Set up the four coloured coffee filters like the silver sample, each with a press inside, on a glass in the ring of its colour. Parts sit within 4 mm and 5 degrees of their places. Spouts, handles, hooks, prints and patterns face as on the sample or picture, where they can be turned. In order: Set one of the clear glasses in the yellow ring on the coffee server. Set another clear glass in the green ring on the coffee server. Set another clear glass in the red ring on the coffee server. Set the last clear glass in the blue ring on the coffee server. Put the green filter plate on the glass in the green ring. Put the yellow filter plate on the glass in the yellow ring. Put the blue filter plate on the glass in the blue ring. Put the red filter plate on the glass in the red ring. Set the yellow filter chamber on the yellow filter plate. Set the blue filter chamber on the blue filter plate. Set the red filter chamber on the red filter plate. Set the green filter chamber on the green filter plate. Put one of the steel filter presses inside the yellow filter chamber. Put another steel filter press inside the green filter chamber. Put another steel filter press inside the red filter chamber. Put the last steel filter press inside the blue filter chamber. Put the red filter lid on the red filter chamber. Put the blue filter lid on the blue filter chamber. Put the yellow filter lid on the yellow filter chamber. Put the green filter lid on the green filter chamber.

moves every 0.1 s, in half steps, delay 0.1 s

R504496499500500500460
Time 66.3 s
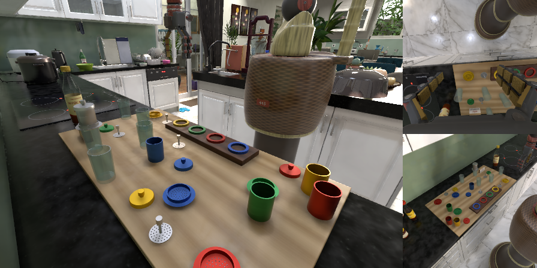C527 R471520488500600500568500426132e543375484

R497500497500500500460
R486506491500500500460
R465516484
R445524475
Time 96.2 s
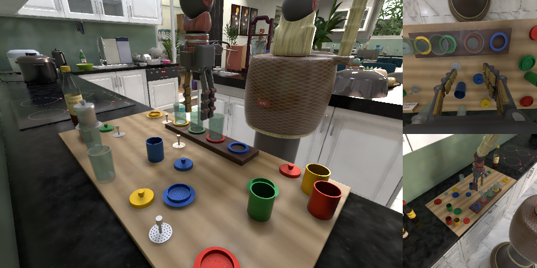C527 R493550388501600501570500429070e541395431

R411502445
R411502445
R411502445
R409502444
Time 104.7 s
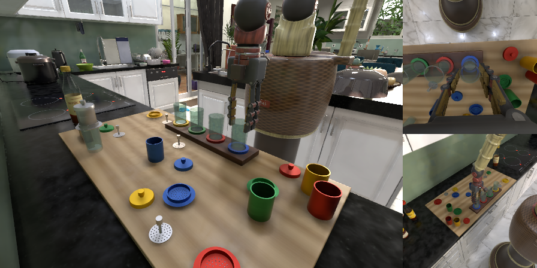C527 R528557383500600500570500429050e557395423

hold
R501500504
hold
hold
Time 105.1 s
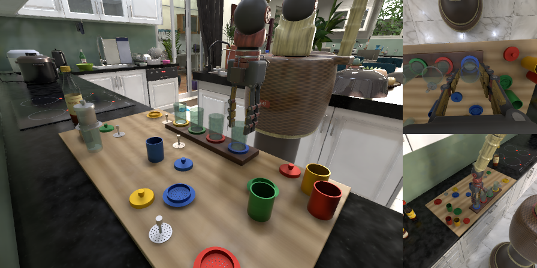C527 R528558383500600500570500429050e556396422

R501500504500500500513
R501498504
hold
hold
hold
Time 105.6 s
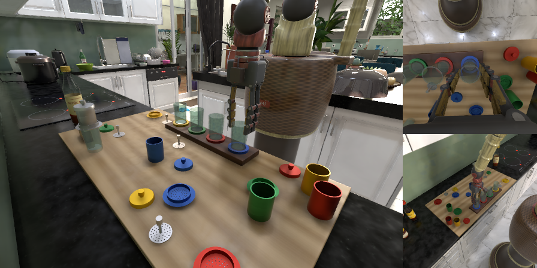C527 R528558383500600500570500428054e556396422

hold
hold
hold
R501484503
R502470501500500500507
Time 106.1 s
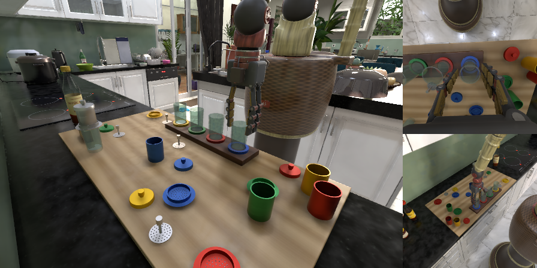C527 R528558383500600500570500429063e556396422

R502456494
R504452487
R506464462
R510482438
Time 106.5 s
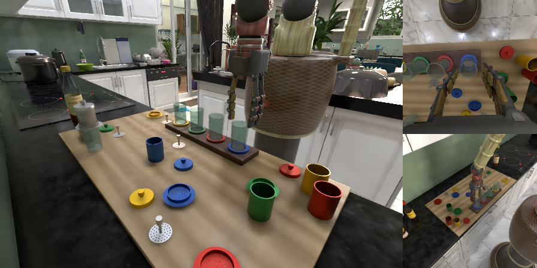C527 R529551381500600500570500429066e559391425

R515496418
R519502407
R519510405
R518520409
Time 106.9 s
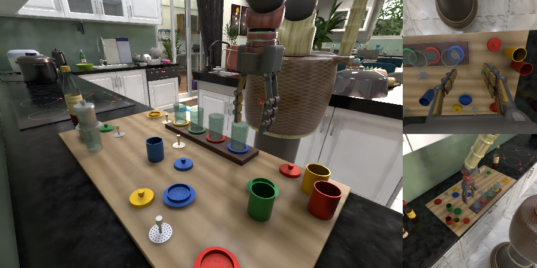C527 R532549364500600501570501428070e562394417

R516540421
R515556431
R510566453
R505568472
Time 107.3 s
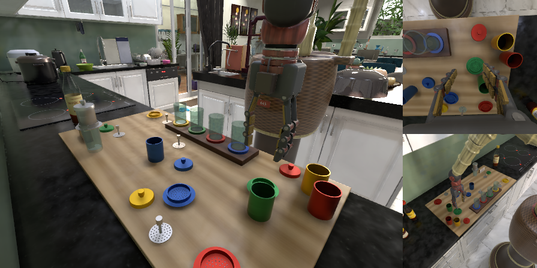C527 R535558345500600501570501428070e563406404

R501554490
R502536501
R501520504
R500512506
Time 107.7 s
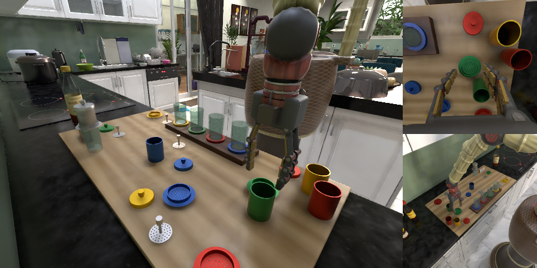C527 R536570341500600501570501428070e561416398

R499504504
R499500502
hold
hold
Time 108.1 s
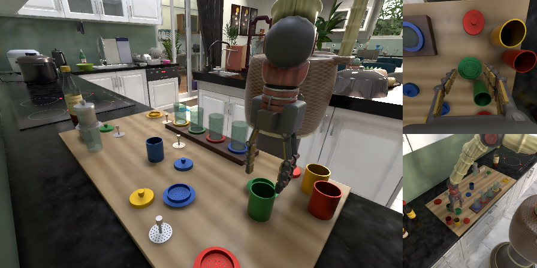C527 R536573341500600500570500428070e561417397

hold
R499504502
R497512501
R497516501
R499514502500500500460
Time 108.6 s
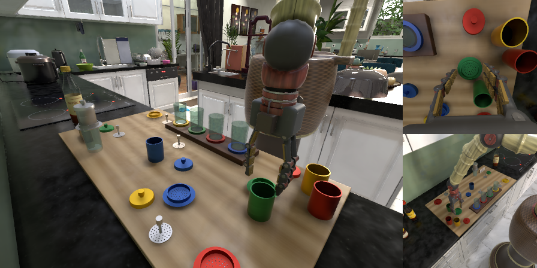C527 R536574341500600500570500429070e561419397

R501510503500500500460
R501504503500500500460
hold
R501498504
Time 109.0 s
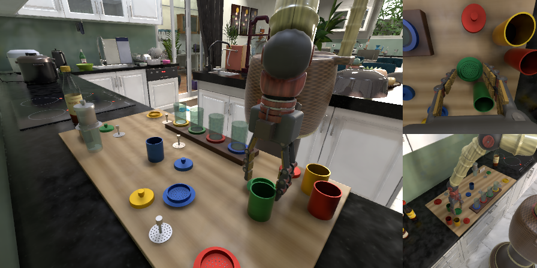C527 R536577340500600500570500428070e560421395

R501498504500500500460
R501496503500500500460
R499496502498500499460
R499496502498500499490
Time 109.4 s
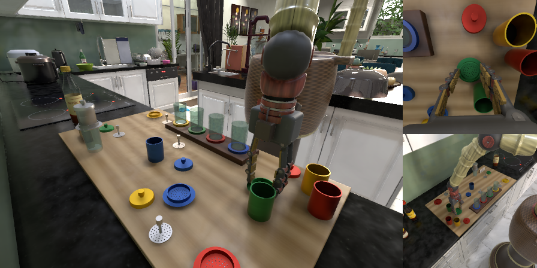C527 R536578341500600501570500429055e560421395

R501496504500500500490
R501496504500500500490
hold
R499494502
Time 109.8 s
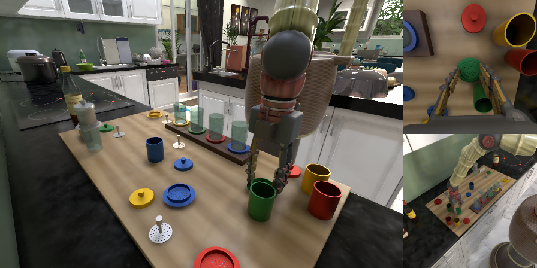C527 R536578341500600500570500428054e560421395

R499482502
R499464504
R496442511
R494426519
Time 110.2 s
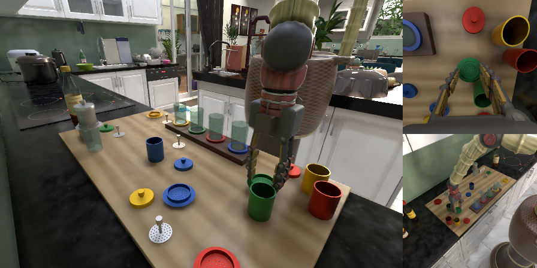C527 R535573341500600500570500429054e560419397

R485416533
R475414549
R466424564
R460438575502500501500
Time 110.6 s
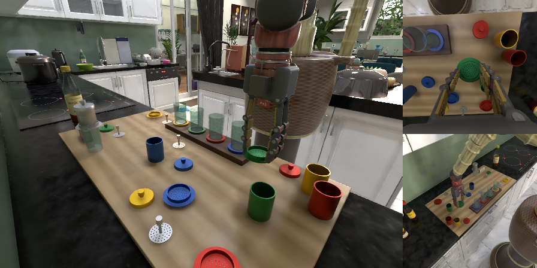C527 R530554351500600499570499429054e560402409

R455456584
R453466590
R452478593
R452486593
